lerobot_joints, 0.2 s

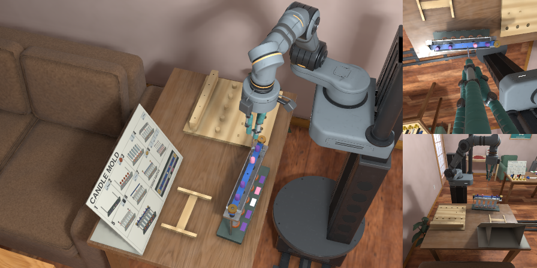R joints 17 -91 26 63 -38 112 5, 326 326 386, 2 -1 -100, 53 -85 2, 14. Torso joints 799. Base. Camera 241 1234 1498, 16 -60 -78, -97 -25 -1
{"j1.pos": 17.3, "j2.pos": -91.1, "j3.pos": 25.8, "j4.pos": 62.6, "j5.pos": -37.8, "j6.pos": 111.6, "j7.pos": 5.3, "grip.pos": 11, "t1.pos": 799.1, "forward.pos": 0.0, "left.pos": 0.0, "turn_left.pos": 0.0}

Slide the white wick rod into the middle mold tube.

{"j1.pos": 19.5, "j2.pos": -93.6, "j3.pos": 27.4, "j4.pos": 63.8, "j5.pos": -35.5, "j6.pos": 107.2, "j7.pos": 7.9, "grip.pos": 6, "t1.pos": 799.2, "forward.pos": 0.1, "left.pos": 0.0, "turn_left.pos": 0.0}
